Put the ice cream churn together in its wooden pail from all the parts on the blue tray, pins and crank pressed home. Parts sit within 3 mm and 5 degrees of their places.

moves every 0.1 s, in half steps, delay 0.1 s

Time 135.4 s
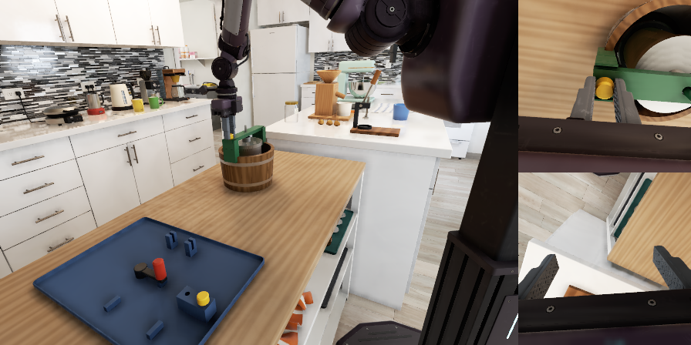C523 R619503477500600500400500494110e682413427 L473558470499600500548500588020e496444410

hold
hold
hold
L501484492
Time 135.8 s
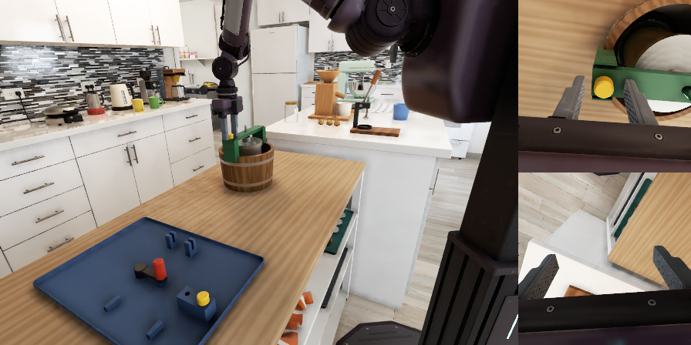C523 R619504477500600500400500494110e682413427 L473558470499600500548500588044e496444410

L500460486
L501456460
L501474419
L502492395
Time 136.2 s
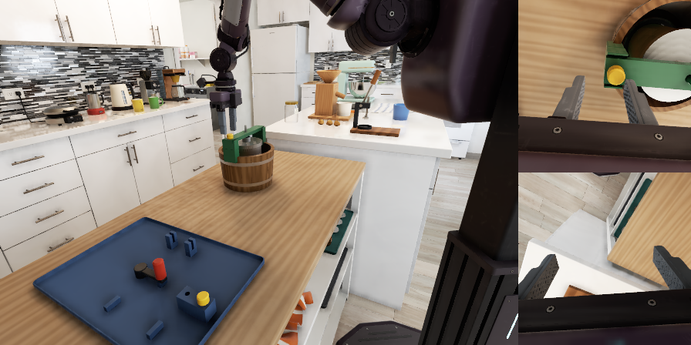C523 R619504477500600500400500494110e682413427 L473551464499600500548500588044e497440405

L501502387e519476435
L499510389e523476446
L499516391
L500520393
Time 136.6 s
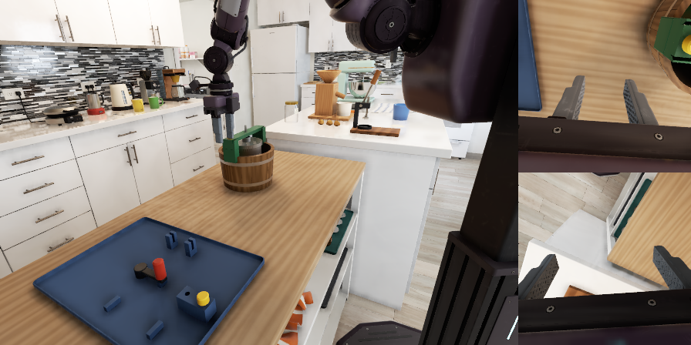C523 R619503476500600500400500494110e682413427 L473553440499600501548500588044e502435389

L500522393
L500524393
L499526391
L500530393
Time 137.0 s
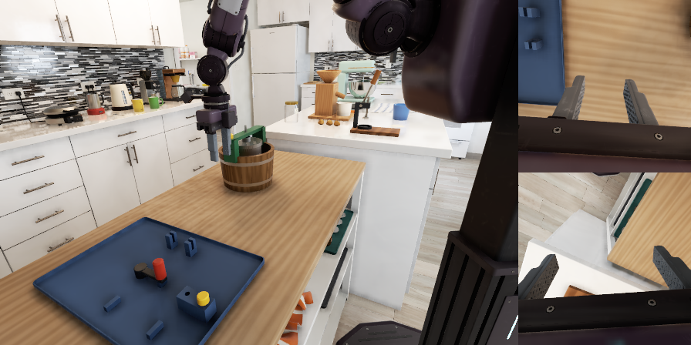C523 R619504477500600500400500494110e682413427 L472558416499600501548500588044e507431379

L500532395
L498532397
L498534395
L500536395
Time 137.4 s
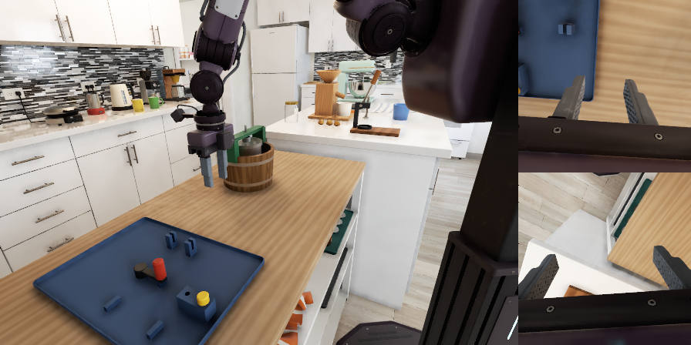C523 R619503477500600500400500494110e682413427 L472566393499600500548500588044e509431374

L500536397
L500538397
L500540397
L500540397
